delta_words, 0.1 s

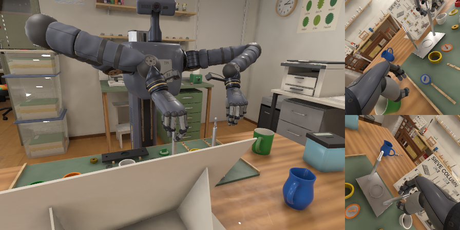R 9 242 548, -2 100 -1, 70 0 -72, 17, tips 15 31 124, 24 63 125, 6 62 125, -10 40 61, -21 39 56. L 247 268 767, 0 100 0, -4 0 100, 27, tips 15 -26 124, 23 -68 125, 7 -68 125, -10 -40 66, -21 -39 60. Base. Camera 411, 1 31 95, 100 -2 0

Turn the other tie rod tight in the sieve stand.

R right 0 tipaway 1 ccw 18 close 1t500500499i500500500m500500500r500500504l500500503 L right 1 tipaway 0 open 1t500500500i500499500m500500500r500500500l499500500 B500500500
